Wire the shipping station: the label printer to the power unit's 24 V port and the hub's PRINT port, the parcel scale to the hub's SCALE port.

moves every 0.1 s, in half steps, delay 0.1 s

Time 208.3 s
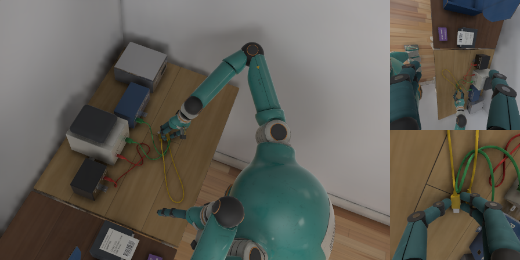C559 R501842445467594496408467478015t500484645i512517647m488517647e574761495 L513756325464593512412462530126t500575645i512426647m488426647e510740258

R491510500508500474500
R491512500508500470500m500497499
R493514499508500468500t500498501i500497499
R493514499508500468500t500501500i500496499m500495498
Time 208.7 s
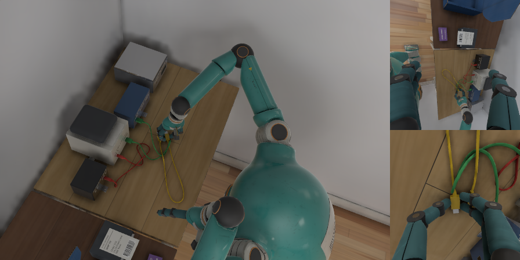C559 R499842445487599500404487477015t500484645i512516647m488516647e563760490 L513756325464593512412462530126t500575645i512426647m488426647e510740258

R497512499505500478500t500510496i500490496m500489496
R500512500t500519492i500485494m500484494
Rt500523489i500484494m500484494
Ri500485494m500485494
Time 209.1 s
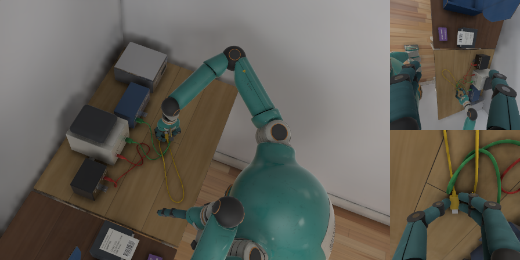C559 R499842445498600503403499477012t500484645i512514646m488513646e555760486 L513756325464593512412462530126t500575645i512426647m488426647e510740258

hold
hold
R503494501500496496500
R502476505500490496500
R502458523501476497500e522480505
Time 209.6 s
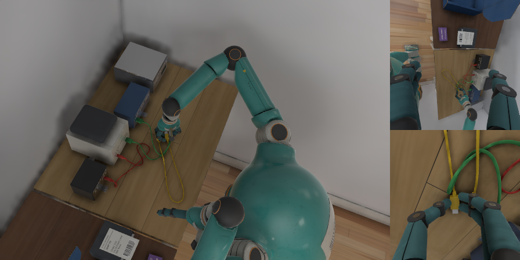C559 R499842445497600503403498476012t500485644i512514646m488514646e556760487 L513756325464593512412462530126t500575645i512426647m488426647e510740258

R503454547502464499500
R504460573500458500500
R503468591500458500500
R503474599502458499500
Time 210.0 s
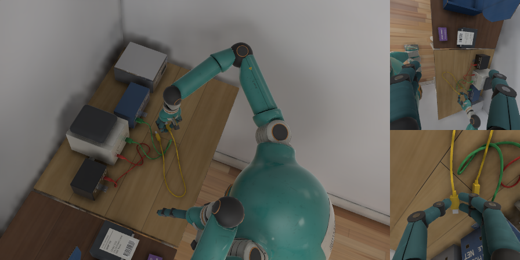C559 R500833455498600503411500453012t500485644i512514646m488514646e563757489 L513756325464593512412462530126t500575645i512426647m488426647e511740258

R505480599502458499500
R506486601503460501500e541504514
R505490603503464501500e535502510
R505496603503468501500
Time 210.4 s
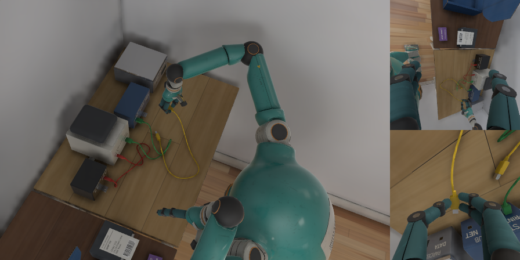C559 R501829476497600503430500429012t500485644i512514646m488514646e574759494 L513756325464593512412462530126t500575645i512426647m488426647e511740258

R503502599502470499500
R498506593503472501500
R491512578501474502500
R478520554501476502500
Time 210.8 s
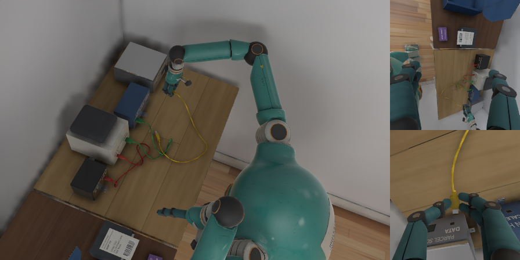C559 R501829498497600503448501415012t500485644i512514646m488514646e578761495 L513756325464593512412462530126t500575645i512426647m488426647e511740258

R466526531503476501500
R463526516502478499500
R470522511502484499500e463506490
R483512506503492501500
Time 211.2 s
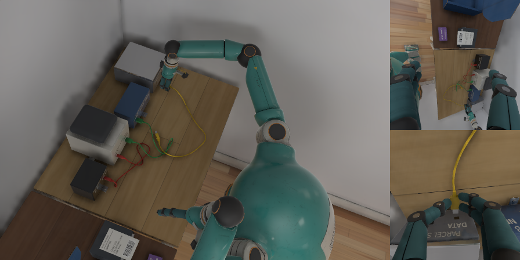C559 R496833506496600502462500407012t500485644i512514646m488514646e571765495 L513756325464593512412462530126t500575645i512426647m488426647e511740258

hold
R500500500
hold
hold
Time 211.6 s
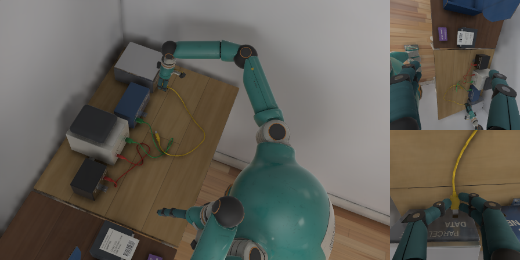C559 R493835507496600503467501406012t500485644i512514646m488514646e569765494 L513756325464593512412462530126t500575645i512426647m488426647e510740258

R497498503496500500500
R492498506491500500500
R490500507
R491502504
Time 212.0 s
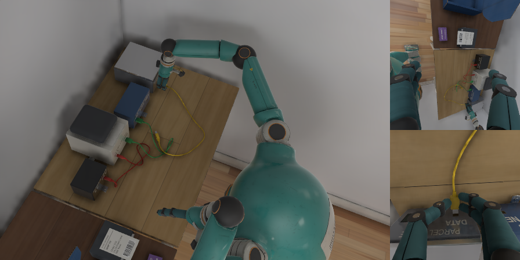C559 R492835508496600499467497406012t500485644i512514646m488514646e567765494 L513756325464593512412462530126t500575645i512426647m488426647e510740258

R492500501
R490500502
R491500504
R493500503
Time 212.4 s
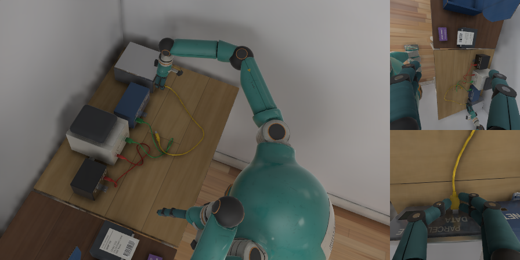C559 R490835509496600499467497406012t500485644i512514646m488514646e565766493 L513756325464593512412462530126t500575645i512426647m488426647e510740258

R494498501
hold
R496500502
hold
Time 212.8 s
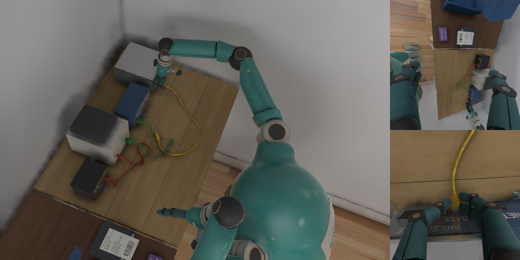C559 R490835509496600499467497406012t500485644i512514646m488514646e564766492 L513756325464593512412462530126t500575645i512426647m488426647e510740258

hold
R490500502t500522489i500484493m500485495
R485500505
R483500506
R483500506
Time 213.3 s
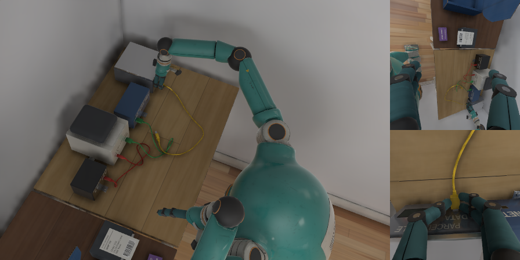C559 R489835509497600499467497406012t500486644i512515646m488515647e563767492 L513756325464593512412462530126t500575645i512426647m488426647e510740258

R478500505
R476500506
Rt500519490i500483493m500482492
R480500505502500504500
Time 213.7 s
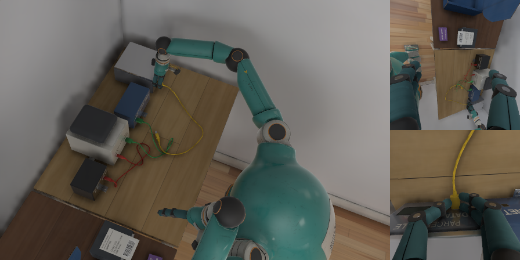C559 R488835510497600498468497405012t500486644i512515646m488515647e560767491 L513756325464593512412462530126t500575645i512426647m488426647e510740258

hold
hold
R493500503501502502500
R502500499500500500500
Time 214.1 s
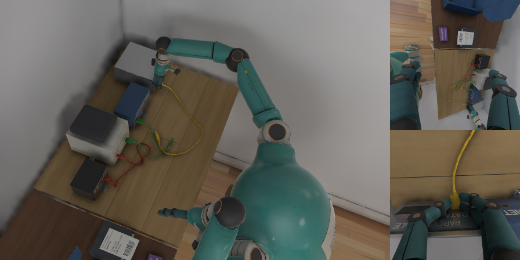C559 R488835510497600498469497405012t500486644i512515646m488515647e560767491 L513756325464593512412462530126t500575645i512426647m488426647e510740258

R504500498
hold
hold
Rt500515493i500487495m500487495
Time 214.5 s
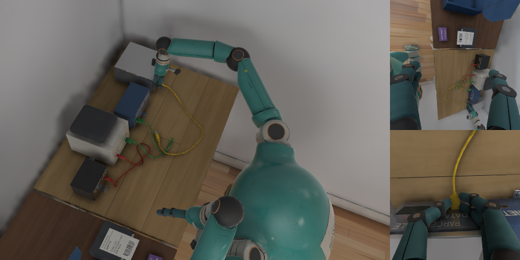C559 R488835510497600498469497405012t500485644i512515646m488514646e562767492 L512756325464593512412462530126t500575645i512426647m488426647e510740258

Rt500505498i500495498m500495498
Rt500499500i500501500m500501500
Rt500498500i500502500m500502500
Rt500497500i500503500m500503500
Rt500496500i500504500m500504500
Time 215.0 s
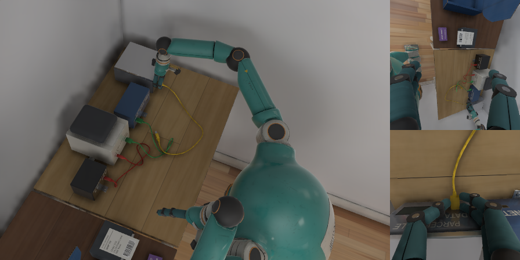C559 R488835510497600498469497405016t500483644i512516646m488516647e562767492 L513756325464593512412462530126t500575645i512426647m488426647e510740258

Rm500504500
Ri500503500m500504500
Rt500498501i500502500
Rt500498501i500502500
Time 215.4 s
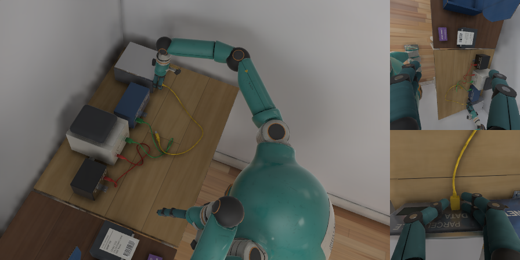C559 R488835510497600498469497405023t500480645i512520646m488520647e562767492 L513756325464593512412462530126t500575645i512426647m488426647e510740258

hold
Rt500499500
Rt500499500
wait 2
R508484499t500505500i500495500m500495500
R517468494498504501500
R536462488493516503500i500495500m500495500e547476512
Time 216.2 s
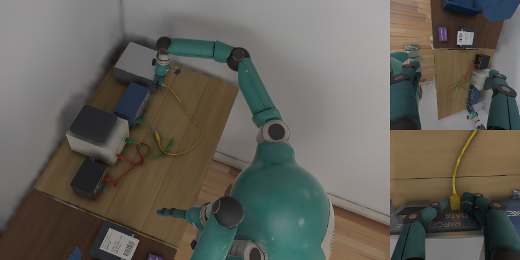C559 R489834509497600498469498405026t500478645i512521647m488521647e563766492 L512756325464593512412462530126t500575645i512426647m488426647e510740258

R552466479487528506500t500503499m500497499e572478518
R551474457485536507500t500508497i500494498m500494498e578484518
R536482433484538509500t500502499i500498499m500498499e569488513
R514494413487534510500t500505499i500496499m500496499
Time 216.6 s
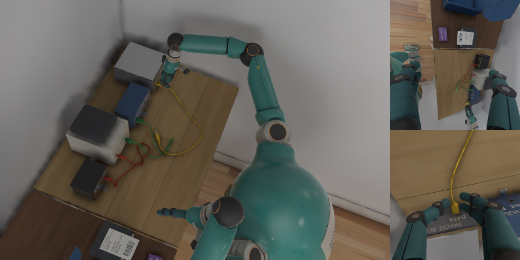C559 R498827504492599492452489413014t500484644i512516646m488515646e576762495 L513756325464593512412462530126t500575645i512426647m488426647e510740258

R496502403489530509500t500496502i500502501m500502501
R488508400489528509500t500497502
R488508400489528509500
R489508402489528509500
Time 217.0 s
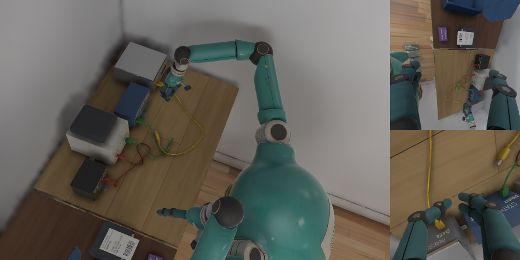C559 R499826486483598488436480426011t500485644i512514646m488514646e583761496 L513756325464593512412462530126t500575645i512426647m488426647e510740258

R489508402491526509500e489490496
R489508402491526509500
R487508403489528509500
R490514408489528509500
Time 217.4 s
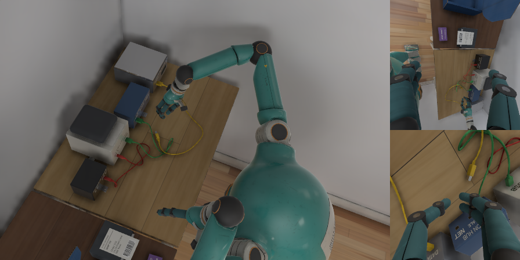C559 R495828462472595486423469444015t500483646i512516646m488515646e581760496 L513756325464593512412462530126t500575645i512426647m488426647e510740258

R492518423491526509500
R497528453493524510500
R499534483495522509500
R501522497
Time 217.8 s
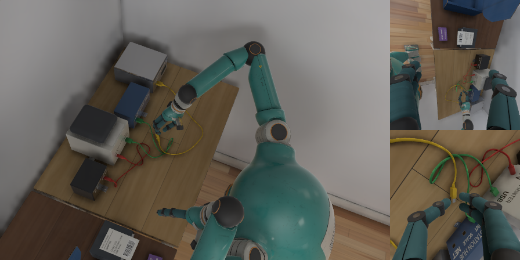C559 R493832446462592488416460462015t500483646i512516646m488515646e575760494 L513756325464593512412462530126t500575645i512426647m488426647e510740258

R500506500498504501500
R500500500
hold
hold
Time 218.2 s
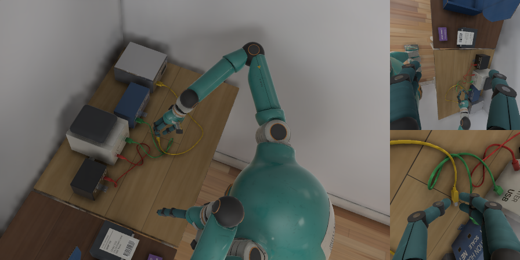C559 R493835445460591488415458468015t500483646i512516646m488515646e574761495 L513756325464593512412462530126t500575645i512426647m488426647e510740258

R497516499e496498500
R497528497e485502496
R497528499
R498520501
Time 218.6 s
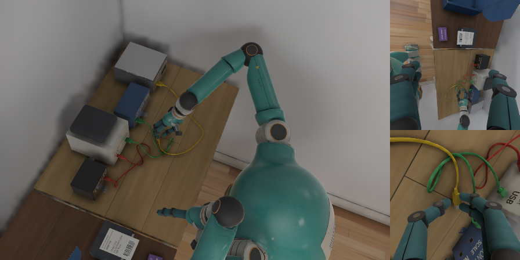C559 R492839445460591488415458468015t500483646i512516646m488515646e573761494 L513756325464593512412462530126t500575645i512426647m488426647e510740258

R495512498
R489508496
R487508495503500497500
R487508495503500492500
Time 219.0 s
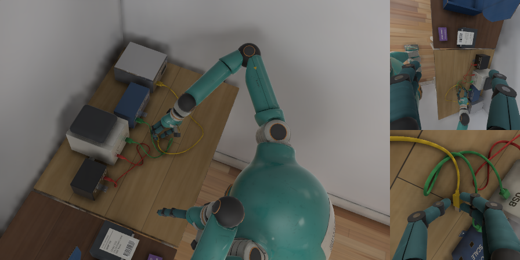C559 R491841444459591488415458468016t500483646i512517646m488517646e571762494 L513756325464593512412462530126t500575645i512426647m488426647e510740258

R489508496503500488500
R492508497506500484500i500498500
R492508497509500481500
R492508497510500478500t500499500
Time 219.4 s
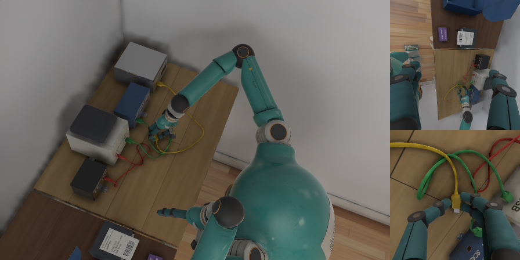C559 R488841444468594492412467467016t500484645i512517647m488517647e564762491 L513756325464593512412462530126t500575645i512426647m488426647e510740258

R493510499508500474500m500498500
R493512499509500472500i500498500
R493512499512500468500t500498501
R495512498514500467500t500501500i500496499m500496499
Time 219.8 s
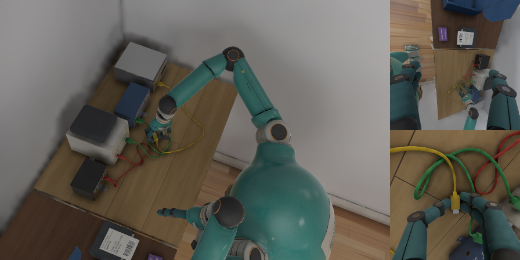C559 R487842443487599498407487465015t500484645i512517647m488517647e554761486 L513756325464593512412462530126t500575645i512426647m488426647e510740258

R497512499509500481500t500510496i500489496m500490496
Rt500519491i500483493m500484493
R503508501501500497500t500522490i500482493m500483493
R503508501
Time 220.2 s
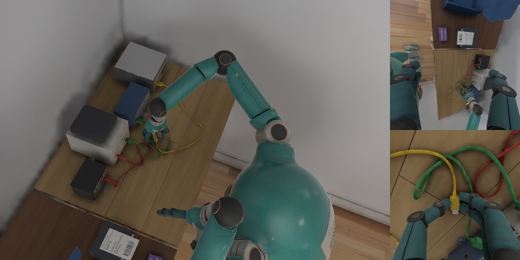C559 R487843443498600503406499465012t500485644i512515646m488514646e547761481 L513756325464593512412462530126t500575645i512426647m488426647e510740258

Re498494496
hold
hold
hold
